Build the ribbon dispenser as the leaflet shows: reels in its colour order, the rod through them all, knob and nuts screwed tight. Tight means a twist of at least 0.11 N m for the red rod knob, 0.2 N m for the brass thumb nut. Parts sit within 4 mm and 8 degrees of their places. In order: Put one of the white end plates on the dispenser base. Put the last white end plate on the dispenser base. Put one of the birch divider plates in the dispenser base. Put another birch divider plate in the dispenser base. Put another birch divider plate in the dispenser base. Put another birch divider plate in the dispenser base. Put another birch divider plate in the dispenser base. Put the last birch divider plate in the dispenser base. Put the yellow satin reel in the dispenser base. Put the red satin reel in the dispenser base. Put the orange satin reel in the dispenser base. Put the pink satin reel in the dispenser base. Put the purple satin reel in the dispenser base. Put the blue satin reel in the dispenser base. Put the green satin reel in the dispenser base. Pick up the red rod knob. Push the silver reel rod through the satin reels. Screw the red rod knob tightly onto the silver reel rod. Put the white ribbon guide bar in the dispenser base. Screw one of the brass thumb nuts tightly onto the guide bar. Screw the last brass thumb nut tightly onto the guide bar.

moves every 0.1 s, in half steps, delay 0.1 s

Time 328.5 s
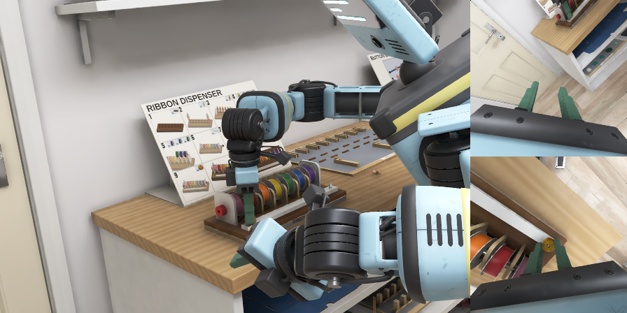C516 R497618537498600499481499402023e540567602 L497595433454550574571571496040e597561373

R500500500498616500500e500492500
R500500500498616500500
R500500500498616500500
R500500500498616500500
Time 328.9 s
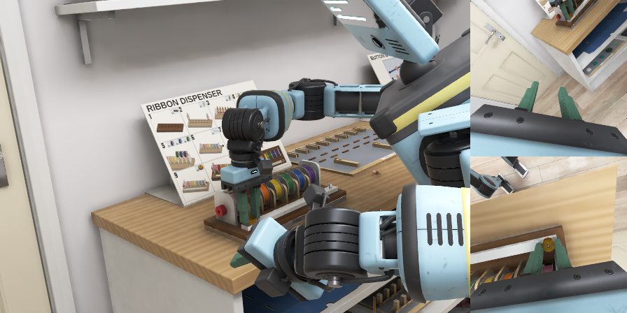C516 R497618537499600500412499452023e540566602 L497595433454550574571571496040e597561373

R500500498498616500500
R498500498498618502500
R498500498498616502500
R498500498498616500500
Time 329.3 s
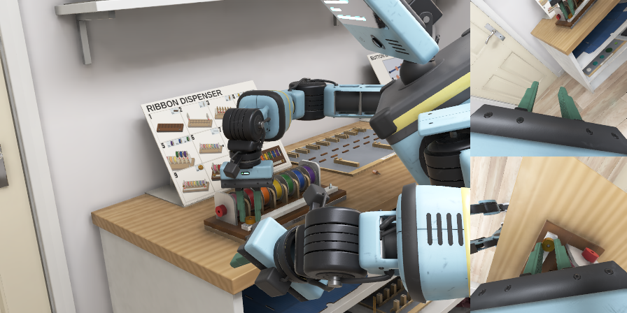C516 R497618537498600500403499525023e540566602 L497595433454550574571571496040e597561373

R498500498498618500500
R496500497498618502500
R496500497498616502500
R496500499498616500500e500492500
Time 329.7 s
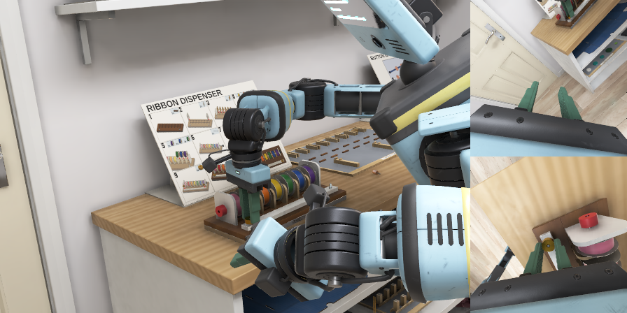C516 R498618537498600500467500594023e540566602 L497595433454550574571571496040e597561373

R496500499498616500500
R496502499498616502500
R496502499500616502500
R496502499498616500500
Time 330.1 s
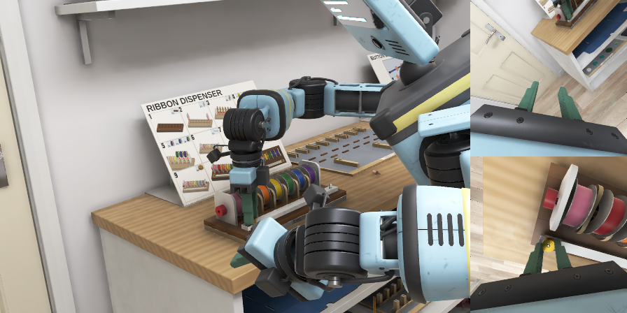C516 R498618536498600500551501586023e540565602 L497595433454550574571571496040e597561373

R496502501498616500500
R496502501498618500500
R496502501500618500500
R496502501500610500500
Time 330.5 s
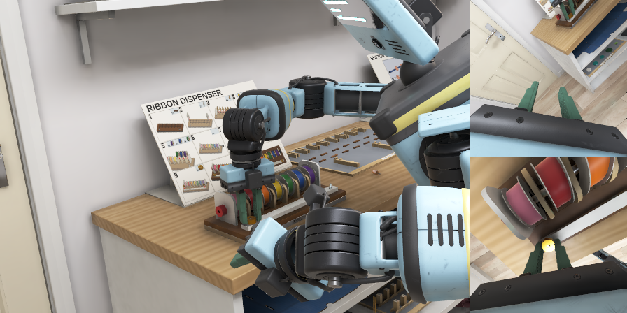C516 R497618536498600499599502517023e540565602 L497595433454550574571571496040e597561373

R496502501500568500500
R498502502500524500500
hold
R498502502500500500500
